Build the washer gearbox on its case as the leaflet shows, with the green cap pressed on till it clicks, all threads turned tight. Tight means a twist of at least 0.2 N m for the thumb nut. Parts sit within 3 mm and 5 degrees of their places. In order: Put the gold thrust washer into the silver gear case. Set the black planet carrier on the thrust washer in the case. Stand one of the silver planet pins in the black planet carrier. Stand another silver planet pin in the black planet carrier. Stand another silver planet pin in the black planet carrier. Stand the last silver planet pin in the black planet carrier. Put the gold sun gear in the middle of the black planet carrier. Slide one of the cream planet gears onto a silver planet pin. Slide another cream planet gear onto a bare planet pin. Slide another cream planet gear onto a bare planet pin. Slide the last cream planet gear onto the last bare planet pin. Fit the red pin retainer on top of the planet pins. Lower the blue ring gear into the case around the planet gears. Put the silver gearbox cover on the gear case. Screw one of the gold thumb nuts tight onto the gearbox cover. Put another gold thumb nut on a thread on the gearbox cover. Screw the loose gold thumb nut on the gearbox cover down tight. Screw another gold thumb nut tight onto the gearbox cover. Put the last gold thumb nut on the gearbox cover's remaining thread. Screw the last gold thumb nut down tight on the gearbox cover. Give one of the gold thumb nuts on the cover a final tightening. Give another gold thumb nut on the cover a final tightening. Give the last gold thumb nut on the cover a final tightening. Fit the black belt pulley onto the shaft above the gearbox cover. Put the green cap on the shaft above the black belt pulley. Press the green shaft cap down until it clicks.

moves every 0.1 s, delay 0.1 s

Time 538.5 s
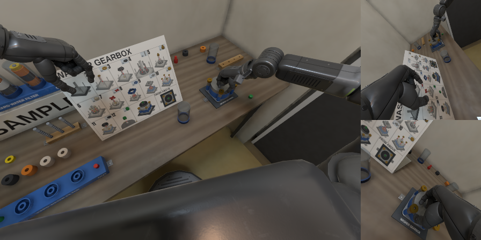C560 R549621365500600500439500579016t515525625i515568625m506543574r490538563l479539559e623557297 L435568318500600501434500425021t515479625i515428626m506457574r490460566l479461560e366541246 E488559

R495499472r500501502
R515498478t503505499i500501500r500501501
R528499496
R520499516
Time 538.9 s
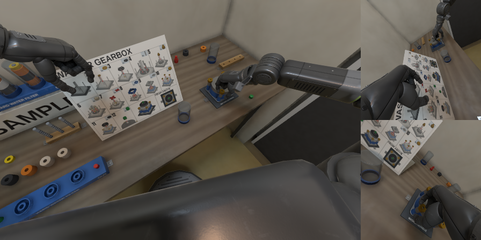C560 R548621357500600501438500579017t515524625i515569625m506543574r490540566l479539559e626557293 L435568317500600500434500425021t515479625i515428626m506457574r490460566l479461560e367541245 E488559

R505500531t500499500i499494499
R484501523i499490499
R471500504i500497500
R477499490r499501501
